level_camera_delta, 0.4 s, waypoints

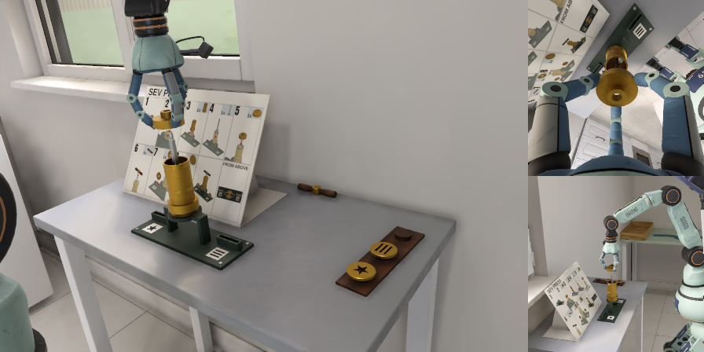R -201 198 796, 0 100 0, -44 0 -90, 53, tips 0 -34 146, 31 18 146, -29 17 146. Base. Camera 470, -3 39 92, 100 8 0

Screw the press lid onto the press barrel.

R501523502500500500486t500522492i473483488m527484487 B500500500
